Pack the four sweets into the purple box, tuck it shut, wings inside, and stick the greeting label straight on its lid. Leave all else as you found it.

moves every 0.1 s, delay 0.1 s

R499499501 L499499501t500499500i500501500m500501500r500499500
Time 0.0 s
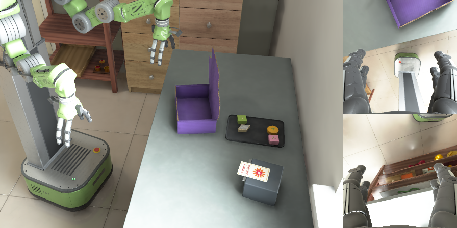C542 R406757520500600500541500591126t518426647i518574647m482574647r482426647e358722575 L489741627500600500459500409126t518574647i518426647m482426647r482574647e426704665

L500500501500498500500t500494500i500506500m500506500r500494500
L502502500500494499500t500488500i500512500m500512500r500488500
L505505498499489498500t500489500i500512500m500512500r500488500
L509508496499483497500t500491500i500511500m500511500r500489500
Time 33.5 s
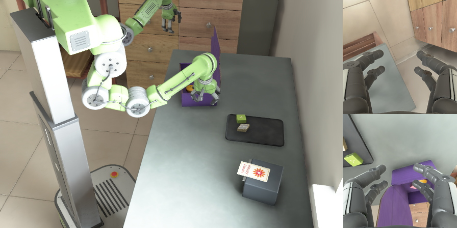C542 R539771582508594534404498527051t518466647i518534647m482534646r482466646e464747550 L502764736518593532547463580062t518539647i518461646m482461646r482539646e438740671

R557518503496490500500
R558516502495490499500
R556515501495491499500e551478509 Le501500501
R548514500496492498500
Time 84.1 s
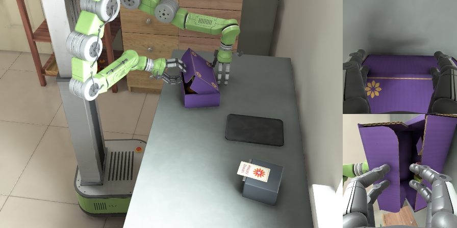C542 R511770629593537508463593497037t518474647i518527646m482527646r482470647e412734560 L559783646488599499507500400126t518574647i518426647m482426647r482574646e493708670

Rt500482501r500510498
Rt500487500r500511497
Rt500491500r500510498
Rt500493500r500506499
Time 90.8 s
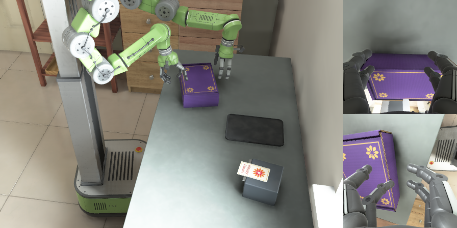C542 R502772624524597499403524503063t518441647i518521646m482521646r482480647e423733587 L560776647489599499507500400105t518560647i518439647m482439647r482559647e494706670

R531465471498526486500t500516500 L477481515501500493500t500495500i500510500m500511500r500488500
R531471466496527486500t500513500 L473485517501500492500t500494500i500510500m500511500r500488500
R529479461494528487500t500512500 L472488517501500492500t500492500i500510500m500511500r500488500
R528486456493528487500t500512500 L474488517501500492500t500491500i500510500m500511500r500488500
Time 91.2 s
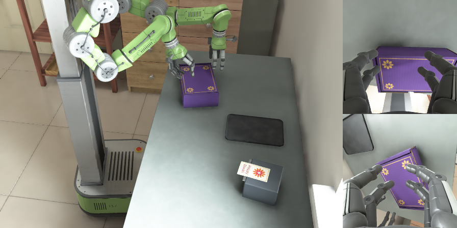C542 R516757611539591485417542536042t518461647i518519646m482519646r482481647e428732590 L552767652500600499507499400086t518553647i518451647m482453647r482545647e479713675

R526491451491527487500t500512500 L481491513501500494500t500491500i500511500m500512500r500488500
R523494448489527488500t500513500 L487495508501500497500t500491500i500512500m500512500r500488500
R520497446487525488500t500504499i500493498m500493498r500507498 L493498504t500492500i500512500m500512500r500488500
R516500445485523488500t500502500i500500501m500500501r500501500 L498500501500500500500t500490500i500513500m500511500r500495500
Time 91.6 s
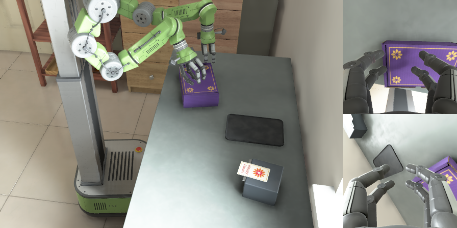C542 R529752586543578454451563560025t518478647i518519646m482519646r482481647e436734593 L544763657510600500507500400059t518541647i518466647m482468647r482529647e466718680

R512503443483521488500t500503500i500498500m500498500r500502500 Lt500488500i500506500m500506500r500495500
R509505441482518489500t500510498i500492497m500492497r500508497 Lt500488500i500506500m500504500
R507506440481516489500t500503500i500502500m500502500r500498500 Lt500498499i500505499m500504499r500496499
R506508440480514488500t500499500r500496501 Lt500493498i500515496m500514496r500487496
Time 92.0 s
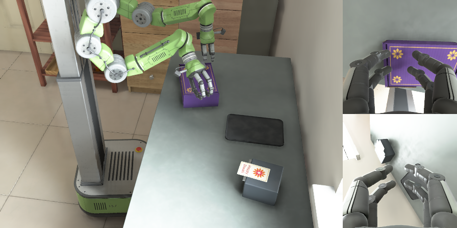C542 R534752563537559429477580555018t518482646i518515646m482515646r482485646e438737593 L544764658509600500507499400038t518529647i518474647m482476647r482523647e466718680

R506511440478509488500 Lt500495500i500501500m500501500r500501500
R508513441477503489500 Lt500493499i500507498m500506498r500494499
R510517445478495490500 Lt500501501i500494502m500494502r500506502
R512521451480487492500 Lt500500501i500496501
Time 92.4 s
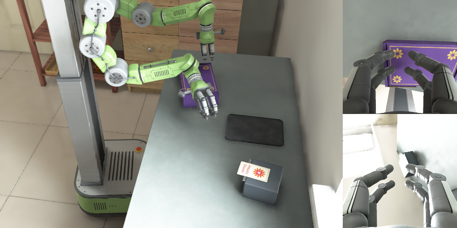C542 R538755537533528410498596529022t518481646i518519646m482518646r482481647e440741592 L544763658509600500507500400025t518522646i518482646m482482646r482518645e466718680

R514525460485480496500
R516528468491475499500 Lt500499500
R514529472497472503500
R511528472501470507500 L499499501i500499500
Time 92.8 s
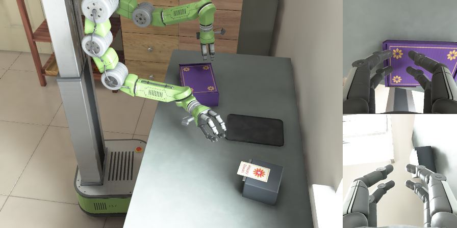C542 R545764518557505418502600507022t518481646i518519646m482519646r482481647e437744591 L544763657509600500507500400028t518523647i518478647m482478647r482522646e466718680

R506524467504470510500
R502521462506473512500
R502516464505478510500
R504513470504483508500
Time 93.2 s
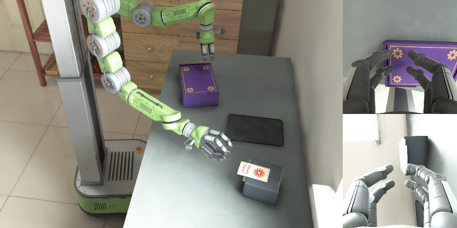C542 R550775504584517448486599509022t518481646i518519646m482519646r482481647e440746585 L544763658509600500507499400029t518522647i518478647m482478647r482522647e466718680

R506508479502489505500
R507504489501495503500
R504501497
R501499500
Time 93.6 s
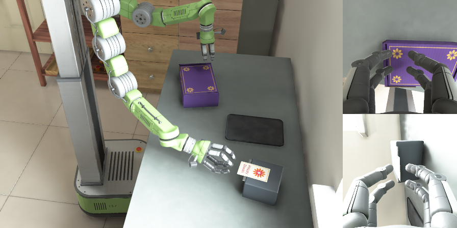C542 R553779494590525464477597509022t518481646i518519646m482519646r482481647e448743574 L544763657509600500507500400029t518522647i518477647m482478647r482522647e466718680

hold
hold
R502499500t500502500i500498500m500498500r500502500
R505500499t500503499i500496499m500496499r500505498
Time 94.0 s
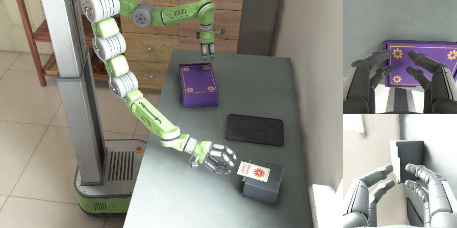C542 R553779494590526464476597509022t518481646i518519646m482519646r482481647e448743573 L544763658509600500507500400029t518522647i518477647m482478647r482522647e466718680

R509501498t500501500i500498500m500499500r500502500
R512501497t500503500i500496499m500496499r500505499
R513501496t500506498i500491497m500491497r500509497
R513501496t500501500i500499500m500499500r500501500
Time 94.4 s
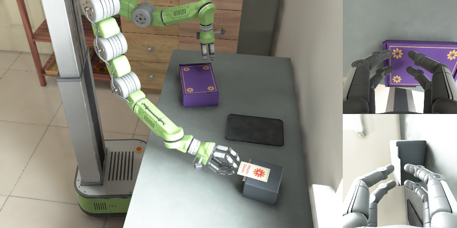C542 R557780493590525464476597509017t518483646i518516646m482516646r482484646e452741570 L544763657509600500507500400029t518522647i518477647m482478647r482522647e466718680

R510500497t500498501i500503501m500504501r500496501
R506500499m500506502
R502499500
hold
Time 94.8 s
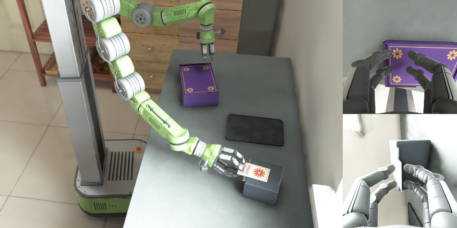C542 R563781491590525464476597509016t518483647i518516646m482516646r482484646e456739567 L544763657509600500507500400029t518522647i518477647m482478647r482522647e466718680

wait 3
R499498501
L499500502
hold
hold
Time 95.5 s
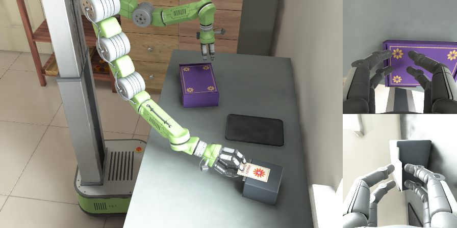C542 R562781491590526464476597509017t518483647i518516646m482517646r482483646e456739567 L544764658509600500507500400029t518522647i518477647m482478647r482522647e466718680

hold
Rt500505500i500496500m500496500r500504500
R499498501
Rt500505500m500495500r500504500
Rt500505500i500496500m500495500r500504500
Rt500505500i500496500m500495500r500504500
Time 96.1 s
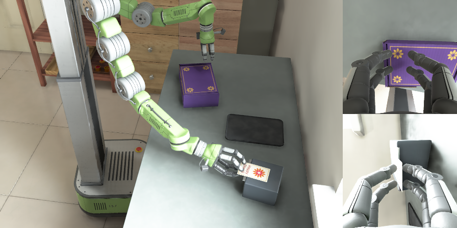C542 R562781491590526464476597509008t518489647i518513646m482513646r482487646e456739567 L544764658509600500507500400029t518522647i518477647m482478647r482522647e466718680

Rt500505500i500496500m500495500r500504500
Rt500505500i500496500m500495500r500504500
Ri500496500m500495500r500504500
Rt500501500i500496500r500504500
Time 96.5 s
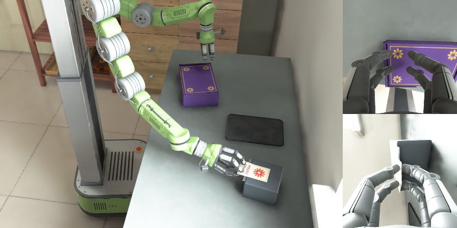C542 R562781491590526464476597509000t518494647i518509647m482508647r482491646e456739567 L544764658509600500507500400029t518522647i518477647m482478647r482522647e466718680

Rt500503499i500497499m500497499r500503499 L499499501
Rt500507497i500493497m500492496r500507497
R499499501t500509495i500491495m500490494r500509495
Rt500508496m500490495
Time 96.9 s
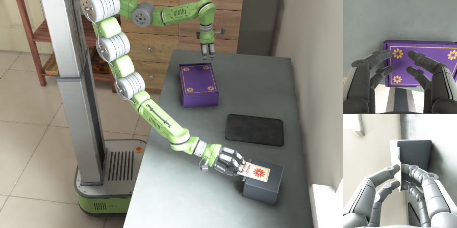C542 R562780491590525464476597509000t518494647i518508647m482507647r482493647e456739567 L544763658509600500507500400029t518522647i518477647m482478647r482522647e466718680

R499497501
R498494501
R497487501r500507497
R497479501 L498499502
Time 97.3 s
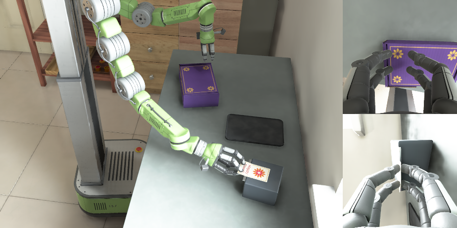C542 R563780491590525464476597509000t518495647i518507646m482506646r482494646e455740567 L544763658509600500507500400029t518522647i518477647m482478647r482522647e466718680

R497471503500500501500
R498464507500499501500
R502463515500498499500
R508466524499498497500
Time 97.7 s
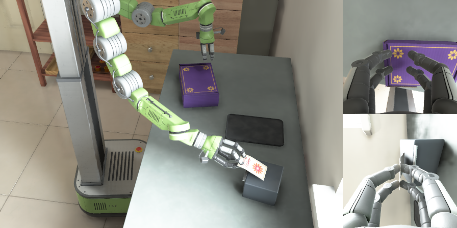C542 R562768492590527465475596509000t518495647i518507646m482506646r482493646e453740570 L543763658509600500507500400029t518522647i518477647m482478647r482522647e465718680

R514471533497497495500
R518477542496495493500
R520481548496495491500
R521481550496495491500
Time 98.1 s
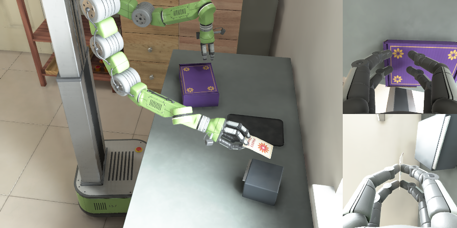C542 R567756506593520468481598505000t518495647i518507646m482506646r482493646e451741576 L543763658509600500507500400029t518522647i518477647m482478647r482522647e466718680

R519482551496495491500
R515483552496495491500
R510484554497496491500
R507483554498496491500
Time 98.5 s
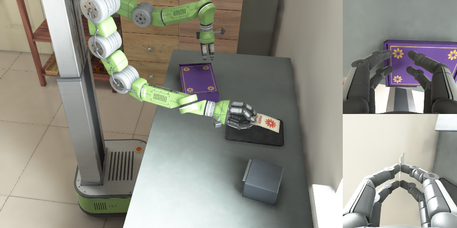C542 R576748528596506474493600498000t518495647i518507646m482506646r482493646e448743583 L543763658509600500507500400029t518522647i518477647m482478647r482522647e465718680

R503485555499496492500
R501485556499497493500
R497487557500497494500
R494487556501497494500
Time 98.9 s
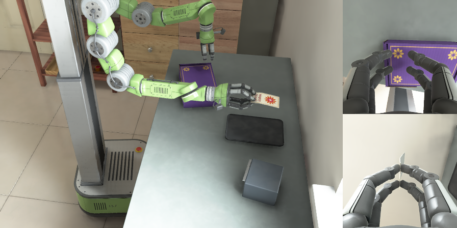C542 R578742552597494478505600496000t518495647i518507646m482506646r482493646e443744589 L543763658509600500507500400029t518522647i518477647m482478647r482522647e465718680

R489489556501497495500
R485491556501497497500
R482495554502497498500
R479498553503497499500
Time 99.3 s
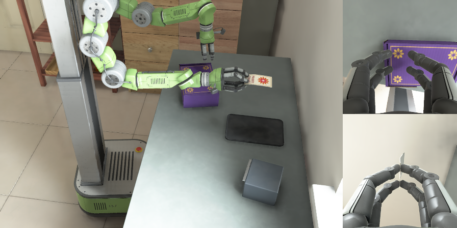C542 R574738576598488482511599498000t518495647i518507646m482506646r482493646e436742592 L543763658509600500507500400029t518522647i518477647m482478647r482522647e466718680

R476500551503497501500
R472504549502497504500
R469508546502497505500
R467510544502496507500
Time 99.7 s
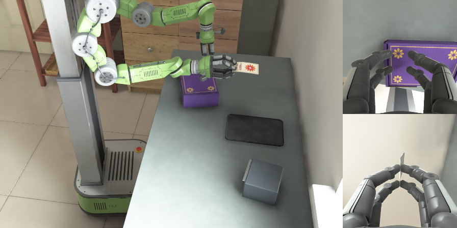C542 R562740601599493485508600503000t518495647i518507646m482506646r482493646e425737590 L543763658509600500507500400029t518522647i518477647m482478647r482522647e466718680

R465512542502495508500
R463515539501494510500
R461518536500493512500
R460519534499493513500
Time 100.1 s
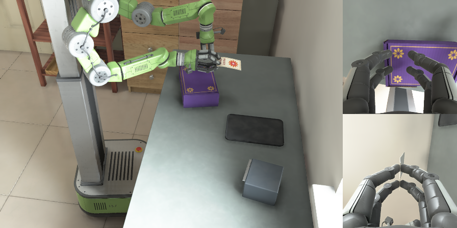C542 R548745617599505491496600505000t518495647i518507646m482506646r482493646e419734585 L543763658509600500507500400029t518522647i518477647m482478647r482522647e466718680

R460519531498493513500
R460520528498492513500
R465520523498492511500
R473519517498494509500
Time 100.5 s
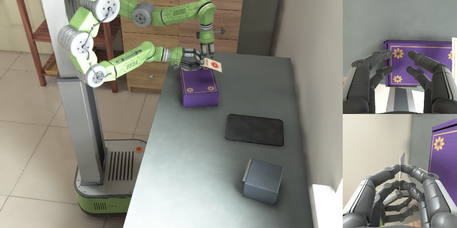C542 R531755631597524501476597501000t518495647i518507646m482506646r482493646e416730576 L543763658509600500507500400029t518522647i518477647m482478647r482522647e466718680

R482515511499496506500
R490511506500498503500
R496506503500499501500
hold
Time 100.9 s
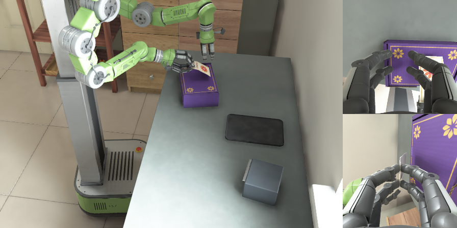C542 R522762636594533506467594498000t518495647i518507646m482506646r482493646e417729572 L543763658509600500507500400029t518522647i518477647m482478647r482522647e466718680

hold
hold
hold
R499500500
